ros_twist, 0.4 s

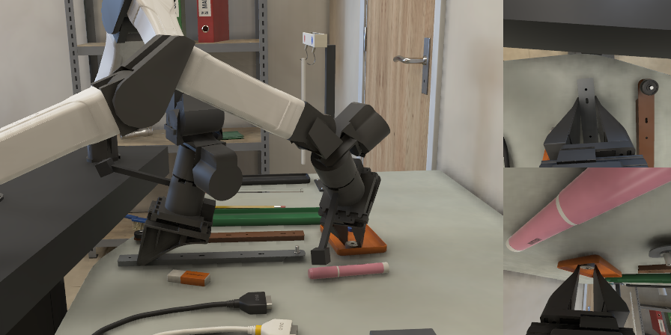R 570 73 18, 27 64 -72, -92 39 1, 24. L 236 -8 16, -27 -4 -96, -17 99 1, 26. Camera 528 -862 382, -13 96 -25, 99 13 -2

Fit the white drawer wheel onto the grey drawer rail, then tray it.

right_twist: {linear: {x: -0.042, y: -0.006, z: 0.150}, angular: {x: 0.06, y: -0.01, z: 0.34}}
right_gripper: {position: 0.019}
left_twist: {linear: {x: 0.002, y: -0.002, z: 0.107}, angular: {x: -0.02, y: -0.01, z: -0.01}}
left_gripper: {position: 0.021}
